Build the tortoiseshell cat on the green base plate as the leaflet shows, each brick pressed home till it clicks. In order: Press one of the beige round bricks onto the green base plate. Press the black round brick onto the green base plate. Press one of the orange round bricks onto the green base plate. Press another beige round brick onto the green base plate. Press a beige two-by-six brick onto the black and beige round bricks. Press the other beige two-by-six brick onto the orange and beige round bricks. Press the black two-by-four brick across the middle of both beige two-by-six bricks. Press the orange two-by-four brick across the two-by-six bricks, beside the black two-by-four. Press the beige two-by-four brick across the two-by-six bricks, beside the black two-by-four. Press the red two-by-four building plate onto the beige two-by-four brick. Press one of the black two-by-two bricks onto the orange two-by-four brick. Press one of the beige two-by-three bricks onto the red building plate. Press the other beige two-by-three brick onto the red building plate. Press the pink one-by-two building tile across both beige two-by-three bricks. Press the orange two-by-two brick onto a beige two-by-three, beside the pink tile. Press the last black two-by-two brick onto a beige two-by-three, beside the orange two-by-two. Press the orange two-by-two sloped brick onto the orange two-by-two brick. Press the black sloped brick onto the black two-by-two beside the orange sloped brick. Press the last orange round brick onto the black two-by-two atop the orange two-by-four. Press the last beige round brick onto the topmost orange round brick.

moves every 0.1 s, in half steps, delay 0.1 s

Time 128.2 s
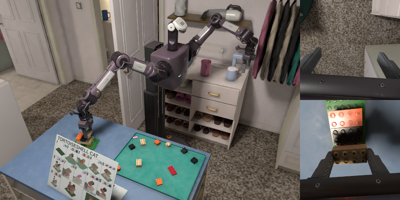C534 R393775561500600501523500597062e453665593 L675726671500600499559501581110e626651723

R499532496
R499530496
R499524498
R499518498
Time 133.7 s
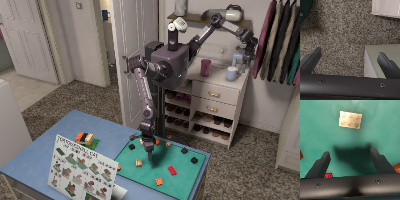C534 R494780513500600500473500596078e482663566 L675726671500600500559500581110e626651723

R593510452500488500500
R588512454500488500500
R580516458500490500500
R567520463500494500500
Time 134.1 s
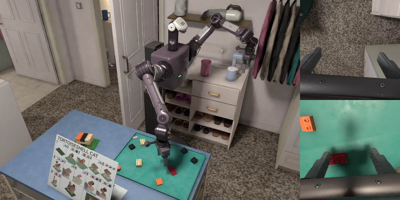C534 R511781504500600500466500594078e490667559 L675726671500600500559500581110e626651724

R550522471498496499500
R531524480498496499500
R516522488
R507514491
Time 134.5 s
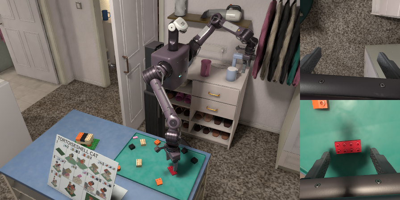C534 R523785499500600500462500592078e498672555 L675726671500600500559500581110e626651724

R504508495
hold
hold
R502518492502500501500
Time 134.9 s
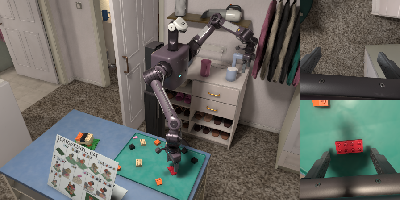C534 R523786499500600499462500592078e499673554 L675726671500600499559501581110e626651724

R503530490
R502536492
R502536492
R502532494
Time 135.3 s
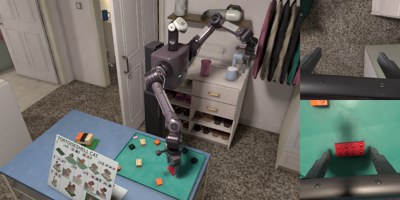C534 R523792498499600500462500592078e501678552 L675726671500600500559500581110e626651724

R504526495
R502520494
R502514494
hold
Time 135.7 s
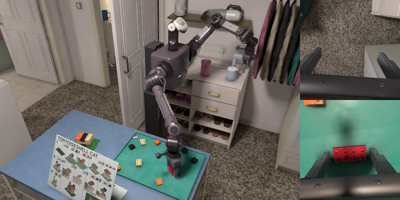C534 R523796498500600500462500592078e501680551 L675726671500600500559500581110e626651724

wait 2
R502506494500500500460
R502506494500500500460
R502506494502500501460
hold
R504506495500500500460
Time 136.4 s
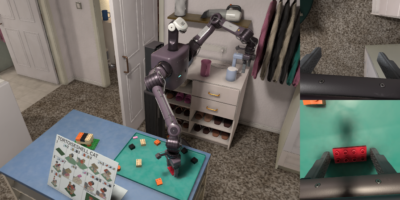C534 R523796498500600500462500592076e501680551 L675726671500600500559501581110e626651724

R504504495500500500460
R502504494500500500490
R500506494500500500490
R495502496500500500490e486474513
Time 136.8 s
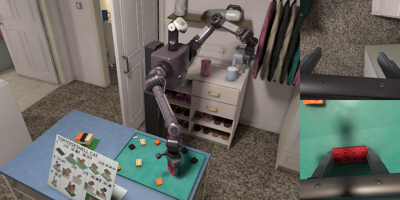C534 R523796498500600500461500592062e501680551 L675726671500600500559500581110e626651724

R487492502500502500500e477466516
R470484510500504500500e458460523
R446484522502506501500e441456531
R425486531502508501500e433452539
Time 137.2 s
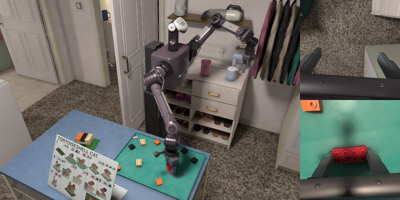C534 R518793501500600500463500593062e495675554 L675726671500600500559501581110e626651724

R415488536501510498500e431450547
R410490539500512500500
R409488541502512501500
R408488538502512501500
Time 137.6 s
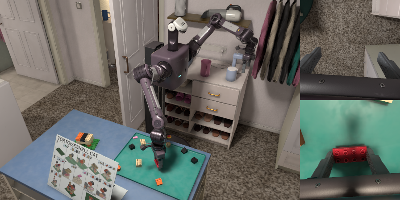C534 R498789510500600500471500596062e482668562 L675726671500600499559501581110e626651724

R408488538502514501500
R406488538502514501500e474448555
R406490540500514500500e480450555
R406490540500514500500
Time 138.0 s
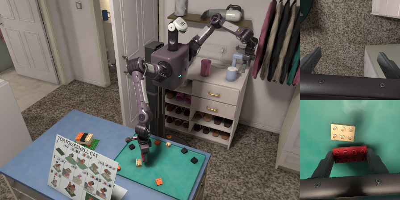C534 R477785520500600500481500598062e476661571 L675726671500600500559501581110e626651723

R406488540501514502500
R406488538501514502500
R406488538502514501500
R406488540500514500500
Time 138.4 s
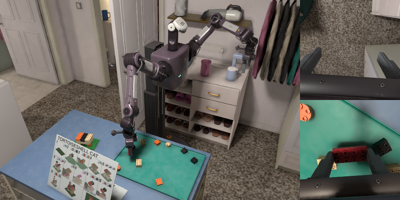C534 R456782530500600500492500600062e471657578 L675726671500600499559501581110e626651723

R406488540499514502500
R406488540501514502500
R406488540502514501500
R406488538500514500500
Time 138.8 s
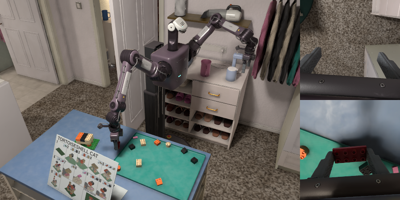C534 R438779539500600501502499600062e468656583 L675726671500600499559501581110e626651723

R406488540500514500500
R405488542500512500500
R406488540501512502500
R408492538501512502500
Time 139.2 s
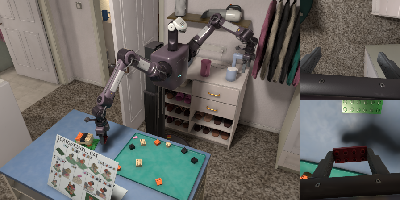C534 R414775550500600500514500599062e461659588 L675726671500600499559501581110e626651723

R415496536500510500500
R427502531500508500500
R439510524501506502500
R458518515501504502500
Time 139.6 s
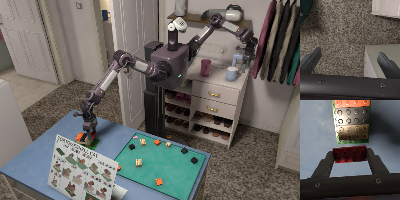C534 R398774557500600500520500598062e456662591 L675726671500600499559501581110e627651723

R477520506
R489516501500502500500
R497510497
hold
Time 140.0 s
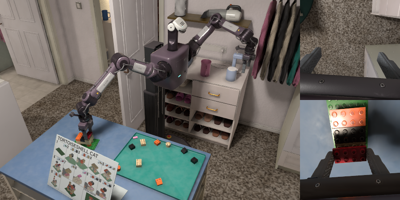C534 R392777560500600501523499597062e453667591 L675726671500600500559501581110e627651723

hold
hold
R498508499
R498512501501500498500
R498512501
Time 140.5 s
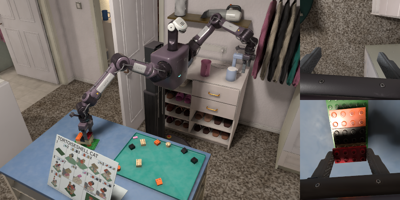C534 R392778561500600501523499597062e452668591 L675726671500600500559501581110e627651723

R499512498
R499510496
R499508498
hold
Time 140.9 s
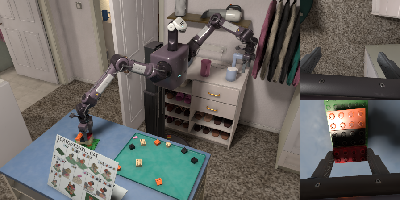C534 R392780561501600500523499597062e452668591 L675726671500600499559501581110e627651723

hold
hold
R499512498
R501518498
R501524498
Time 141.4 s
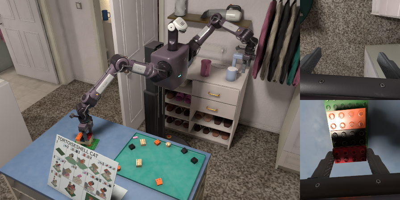C534 R392780561501600500523500597062e451669591 L675726671500600499559501581110e627651723

R501530498
R501534496
R501532498
hold
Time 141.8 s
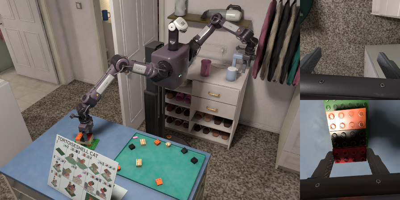C534 R392781561500600500523500597062e451670591 L675726671500600499559501581110e626651723

R501530496
R501518496
R501506496
R499504498
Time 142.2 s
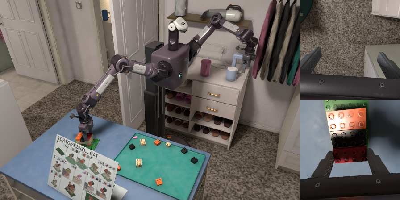C534 R392781561500600500523500597062e451669591 L675726671500600500559500581110e626651723

R501504498
hold
hold
hold
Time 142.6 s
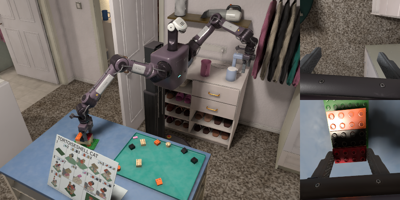C534 R392781561500600500523500597062e451669591 L675726671500600499559501581110e626651723

hold
R499504496500500500513
hold
hold
hold
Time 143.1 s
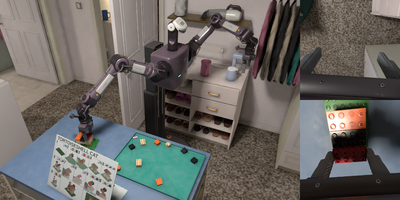C534 R392781561500600500523500597069e451669591 L675726671500600499559501581110e626651723

R501500498
R501488498
R501476496
R514474494500494500500
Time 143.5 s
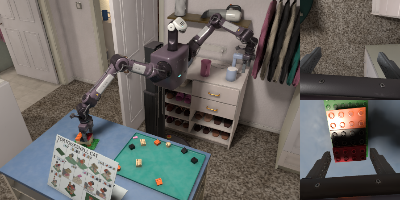C534 R392780561500600500523500597075e452668591 L675726671500600500559500581110e627651723

R531478492500488500500e524458509
R551486488500484500500e534454505
R571494483502478501500e537452508
R587504481502470501500e540454507
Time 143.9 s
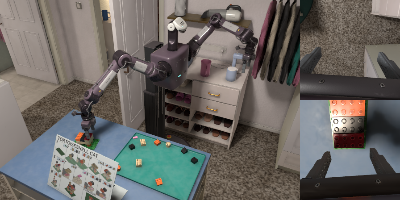C534 R399774560500600500515500599075e457661591 L675726671500600499559500581110e627651723

R593510481501466498500e543456504
R593514479501466498500
R591514478500466500500
R591516480500464500500
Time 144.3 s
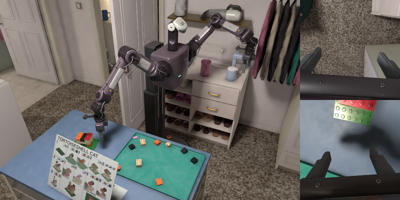C534 R422776555500600500487500599075e468653587 L675726671500600500559500581110e626651723

R591516480500464500500
R593516481500464500500
R591516480501466498500
R589520480501470498500
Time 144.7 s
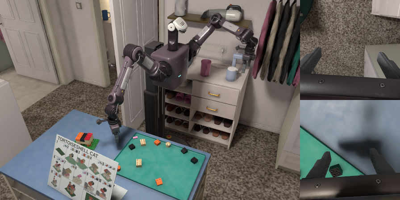C534 R442778552500600500460500592075e476650584 L675726671500600500559500581110e626651723

R582524482500472500500
R566526486500478500500
R551526488500484500500
R531524492500490500500
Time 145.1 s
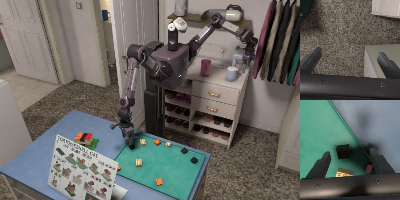C534 R458782549500600500445500583075e478650582 L675726671500600500559500581110e626651723

R514522494
hold
hold
R499504496
